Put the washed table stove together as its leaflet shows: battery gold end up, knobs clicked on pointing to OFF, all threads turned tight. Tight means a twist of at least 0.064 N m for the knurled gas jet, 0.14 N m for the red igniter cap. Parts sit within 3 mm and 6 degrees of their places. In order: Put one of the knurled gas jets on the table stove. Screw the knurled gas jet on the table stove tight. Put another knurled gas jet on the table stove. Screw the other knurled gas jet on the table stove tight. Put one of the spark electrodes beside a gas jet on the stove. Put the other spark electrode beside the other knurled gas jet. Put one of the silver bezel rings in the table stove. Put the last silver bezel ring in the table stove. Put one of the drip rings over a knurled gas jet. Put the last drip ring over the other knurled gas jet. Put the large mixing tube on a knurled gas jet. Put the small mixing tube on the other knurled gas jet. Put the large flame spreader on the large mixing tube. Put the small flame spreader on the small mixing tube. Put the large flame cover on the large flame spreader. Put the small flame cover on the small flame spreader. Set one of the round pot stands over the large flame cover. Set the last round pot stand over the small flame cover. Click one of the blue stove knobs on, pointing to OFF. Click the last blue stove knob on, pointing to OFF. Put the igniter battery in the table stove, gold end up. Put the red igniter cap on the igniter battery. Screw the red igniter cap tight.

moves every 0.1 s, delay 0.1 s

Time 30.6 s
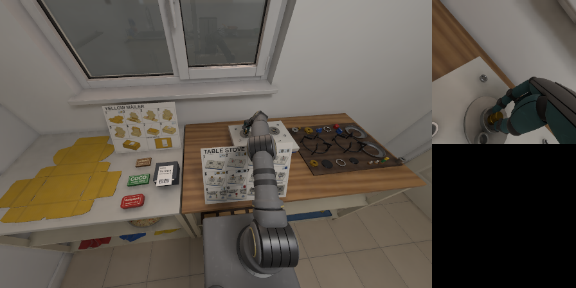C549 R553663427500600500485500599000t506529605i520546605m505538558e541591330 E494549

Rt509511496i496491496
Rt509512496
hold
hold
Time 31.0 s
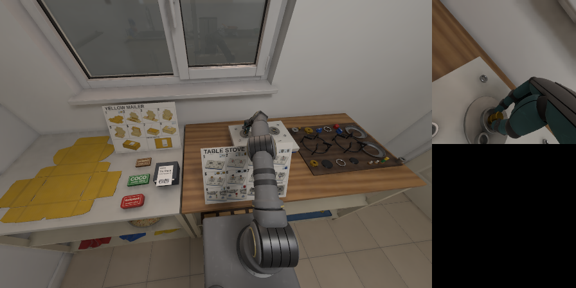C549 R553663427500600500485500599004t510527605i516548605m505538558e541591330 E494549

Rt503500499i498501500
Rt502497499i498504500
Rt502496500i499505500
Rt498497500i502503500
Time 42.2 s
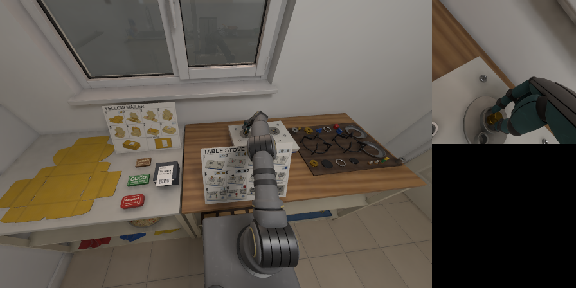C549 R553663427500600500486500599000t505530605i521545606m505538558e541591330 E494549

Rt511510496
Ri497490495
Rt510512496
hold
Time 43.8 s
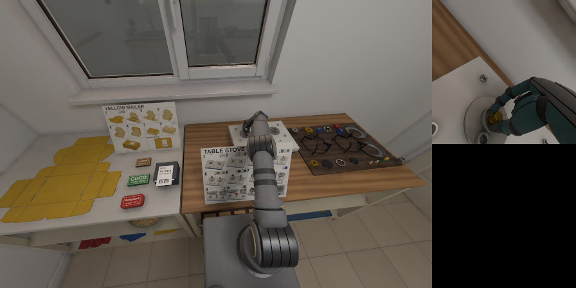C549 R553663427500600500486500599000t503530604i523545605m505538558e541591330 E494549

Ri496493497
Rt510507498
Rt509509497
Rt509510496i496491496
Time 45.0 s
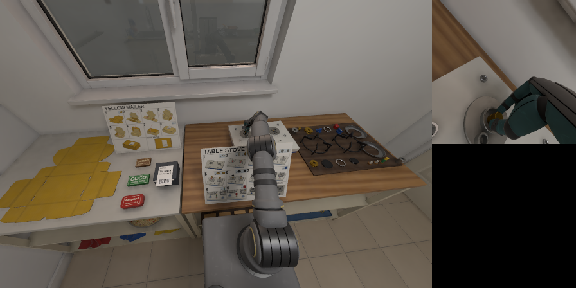C549 R553663427500600500485500599006t514525604i513551605m505538558e541591330 E494549

Rt492500500i507500500
Rt489504500i511497500
Rt490506500i510495500
Rt496507500i504493500
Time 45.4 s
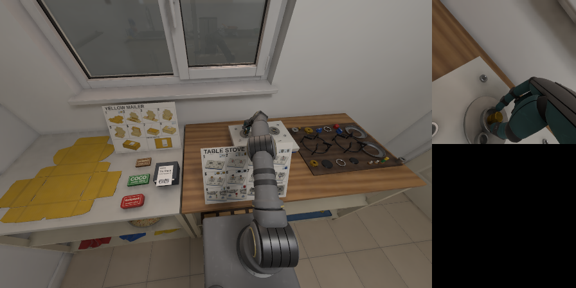C549 R553663427500600500486500599009t507524604i520552605m505538558e541591330 E494549

Rt503509499i497490498
Rt509512498i494488496
Rt511508499i495491497
hold
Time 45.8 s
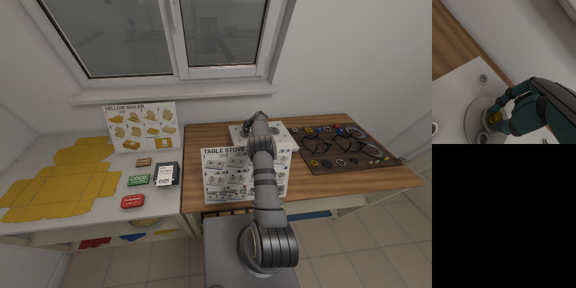C549 R553663427500600500486500599000t504530604i522544604m505538558e541591330 E494549

Rt510508498i496493497
Ri496492496
Rt510509497i495492496
Rt510510496
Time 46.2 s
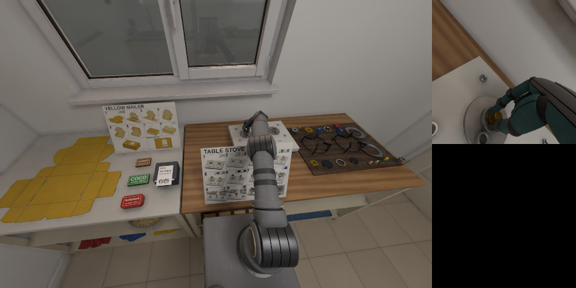C549 R553663427500600500486500599000t506529605i521545605m505538558e541591330 E494549

Rt510511496i496491496
hold
Rt508513496
Rt504500500i498501500
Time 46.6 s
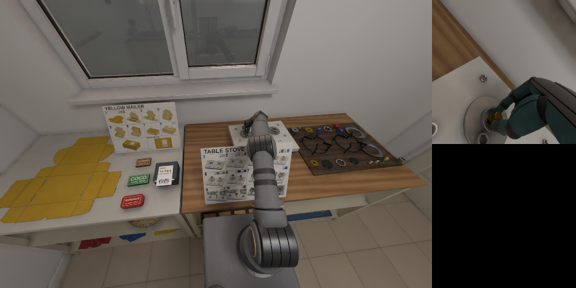C549 R553663427500600500485500599004t510527605i515548605m505538558e541591330 E494549

Rt503498500i498503500
Rt502496500i498505500
Rt500497500i501504500
Rt494499500i505502500
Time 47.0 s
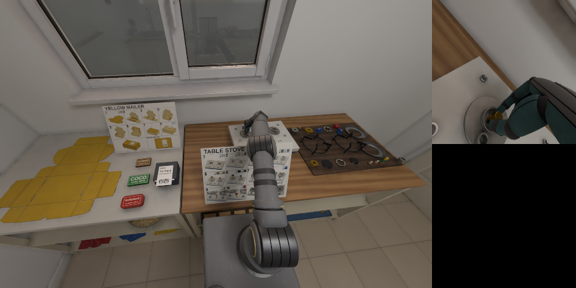C549 R553663427500600500485500599008t514525605i513551605m505538558e541591330 E494549

Rt490502500i510498500
Rt489505500i511495500
Rt493506499i506494499
Rt501509499i500492499
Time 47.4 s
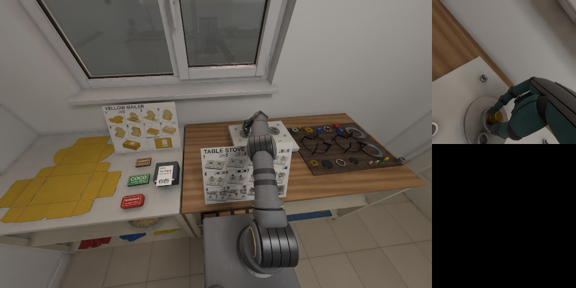C549 R553663427500600500486500599008t505525605i522552606m505538558e541591330 E494549

Rt507511498i494489497
Rt510512498i494488496
Rt510507499i496492497
R500500500
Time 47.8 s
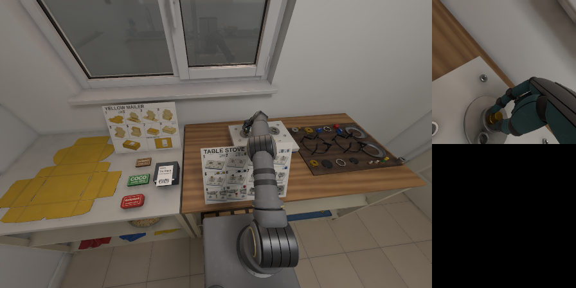C549 R553663427500600500486500599000t504530604i521545605m505538558e541591330 E494549

Rt510508498i496492497
Rt510509497
Ri495491496
Rt510510496
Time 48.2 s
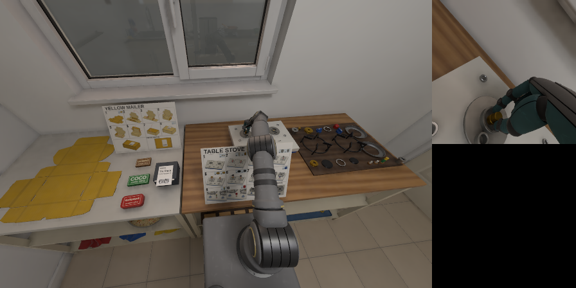C549 R553663427500600500486500599000t506529605i520546605m505538558e541591330 E494549

Rt510511496
hold
Rt508513496
Rt503499500i497502500
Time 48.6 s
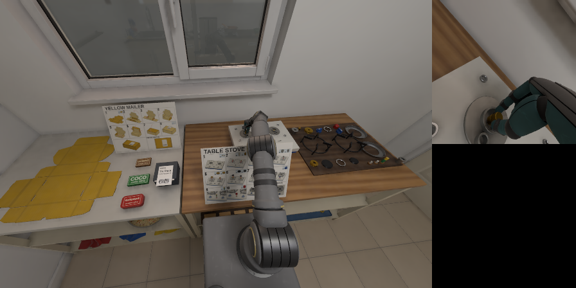C549 R553663427500600500485500599004t511527605i516548606m505538558e541591330 E494549

Rt503496500i497505500
Rt501496499i498505499
Rt497497499i504503499
Rt491501500i508500500
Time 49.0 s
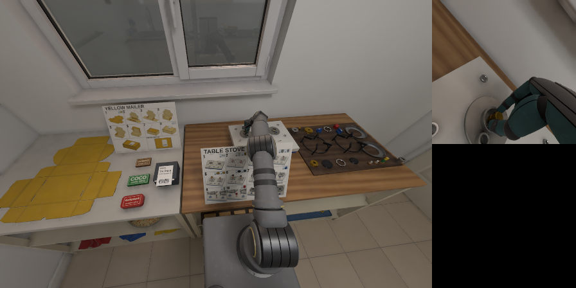C549 R553663427500600500485500599008t514524604i513552606m505538558e541591330 E494549

Rt489504500i511496500
Rt491506500i508494500
Rt498508500i503493499
Rt505510499i497490498
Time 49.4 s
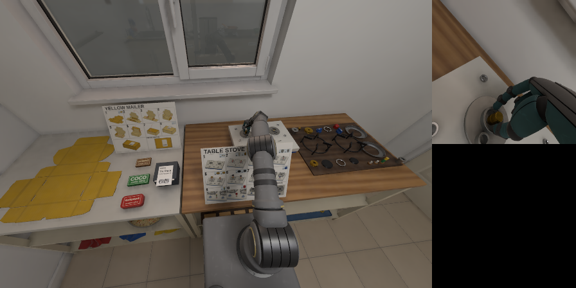C549 R553663427500600500486500599005t503526604i524550605m505538558e541591330 E494549

Rt509512498i494488496
Rt511508499i495492497
hold
Rt510508498i496493497
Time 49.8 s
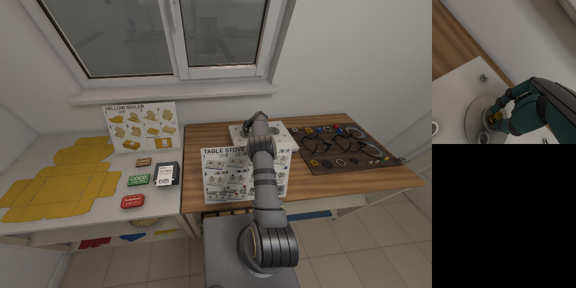C549 R553663427500600500486500599000t505530604i522544605m505538558e541591330 E494549

hold
Rt510510496i496492496
Ri496491496
Rt510511496i496491496
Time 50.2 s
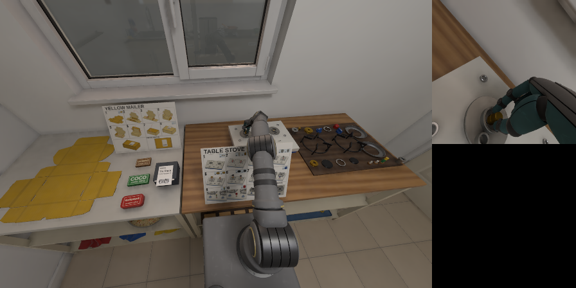C549 R553663427500600500485500599001t507528605i520546605m505538558e541591330 E494549

Rt509512496
hold
Rt503500500i498502500
Rt502497500i498504500
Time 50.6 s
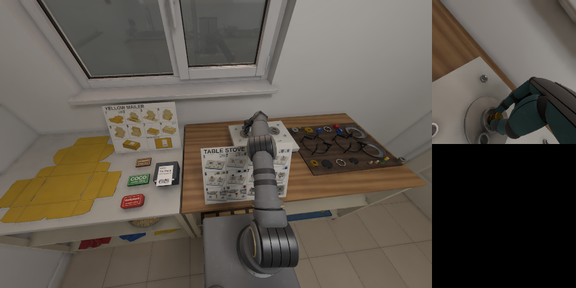C549 R553663427500600500485500599004t512527605i515548605m505538558e541591330 E494549

Rt501496500i498505500
Rt498497500i501503500
Rt493499500i506501500
Rt489503500i510497500
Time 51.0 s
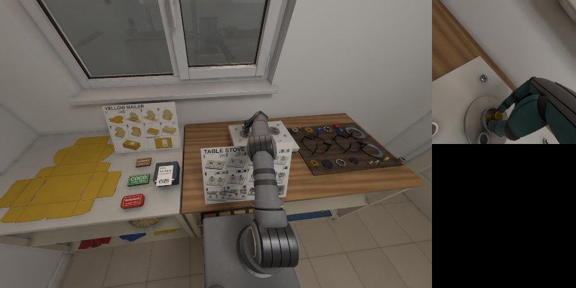C549 R553663427500600500486500599009t514523605i513553605m505538558e541591330 E494549

Rt489505500i510495500
Rt495507499i506494499
Rt502509499i499491498
Rt508512498i494488497
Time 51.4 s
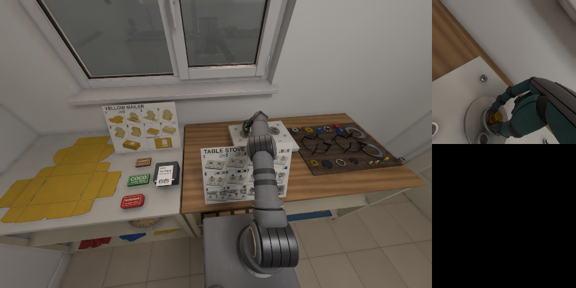C549 R553663427500600500486500599004t502527605i524549605m505538558e541591330 E494549

Rt510511498i494488496
Rt510507499i496493498
hold
Rt510508497i496493496
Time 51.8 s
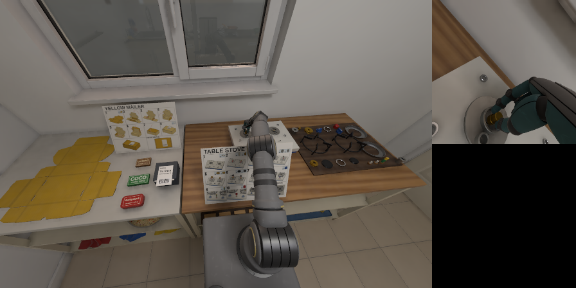C549 R553663427500600500486500599000t505531605i522544605m505538558e541591330 E494549

Ri496492496
Rt510510496i496492495
Rt510511496i496491496
hold
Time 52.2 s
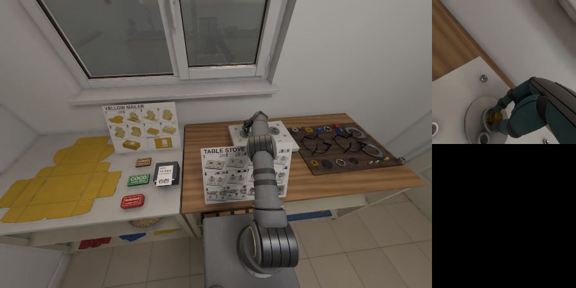C549 R553663427500600500485500599002t507528604i519546605m505538558e541591330 E494549

hold
Rt507513496i499489496
Rt502498500i497503500
Rt502496500i498505500
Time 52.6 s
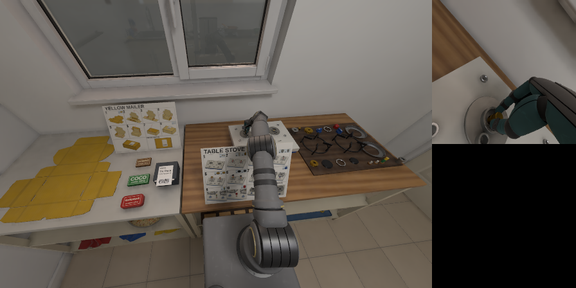C549 R553663427500600500485500599004t513527605i515548605m505538558e541591330 E494549

Rt499496500i500505500
Rt495498500i505503500
Rt490501500i509499500
Rt488504500i510496500
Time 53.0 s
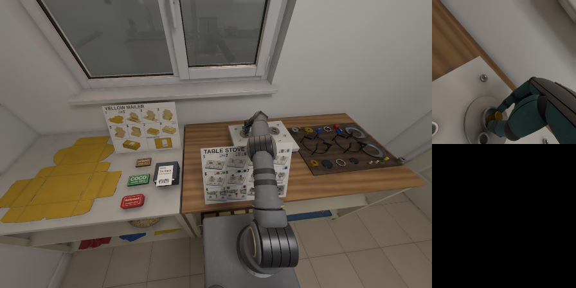C549 R553663427500600500486500599009t514523605i513553605m505538558e541591330 E494549

Rt492506499i507494499
Rt499508499i501492499
Rt506511498i496489497
Rt510512498i494488496
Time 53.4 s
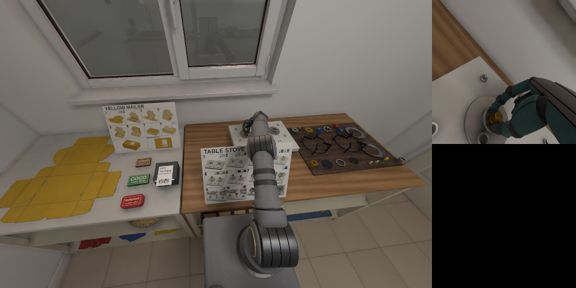C549 R553663427500600500486500599002t502528604i524548605m505538558e541591330 E494549

Rt510508499i495492497
Rt510507499
Rt510508498
Rt510509497i497492496
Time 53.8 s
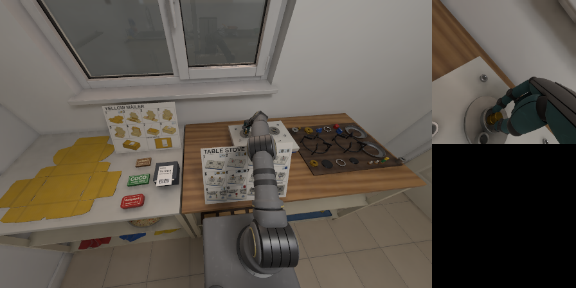C549 R553663427500600500486500599000t505530605i520546605m505538558e541591330 E494549

Rt510510497i497491496
Rt510511496i496491496
hold
Rt509512496
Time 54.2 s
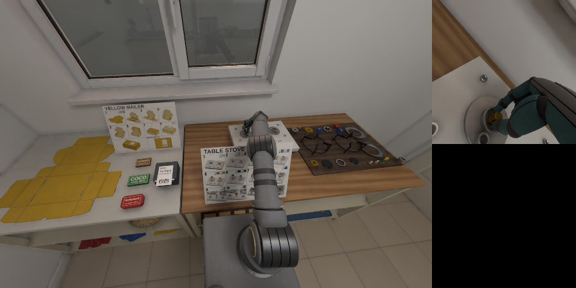C549 R553663427500600500485500599003t508528605i517548605m505538558e541591330 E494549

hold
Rt503500500i499501500
Rt501496500i498504500
Ri499505500
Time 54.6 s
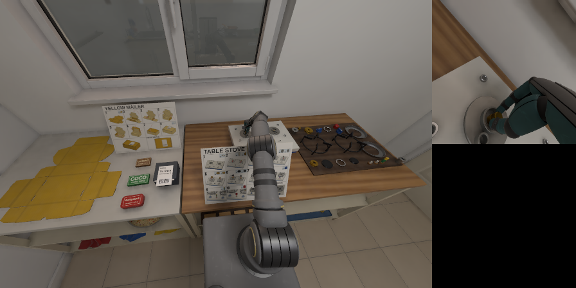C549 R553663427500600500485500599004t514527605i514549606m505538558e541591330 E494549

Rt497497499i503503499
Rt492500500i507500500
Rt489503500i511497500
Rt489505500i509495500
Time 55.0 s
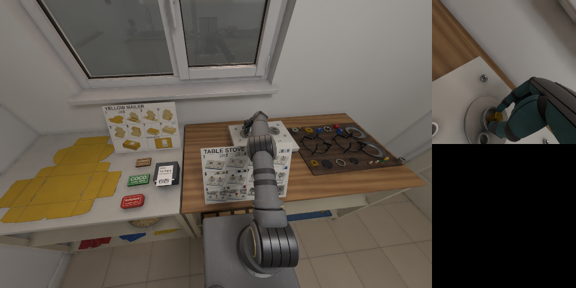C549 R553663427500600500486500599010t511523604i516553605m505538558e541591330 E494549

Rt496507499i504493499
Rt504510499i498491498
Rt510512498i494488497
Rt511508499
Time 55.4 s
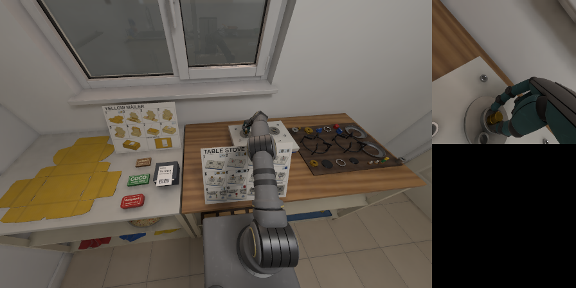C549 R553663427500600500486500599000t503529604i524546605m505538558e541591330 E494549

hold
Ri496493497
Rt510509497i496493496
Ri496492496
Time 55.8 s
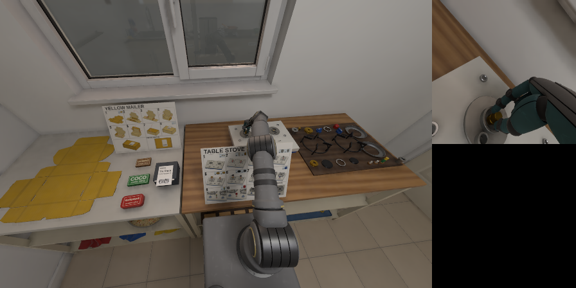C549 R553663427500600500486500599000t506529605i521545605m505538558e541591330 E494549

Rt510510496i496492496
Rt510511496i496491496
hold
Rt508513496
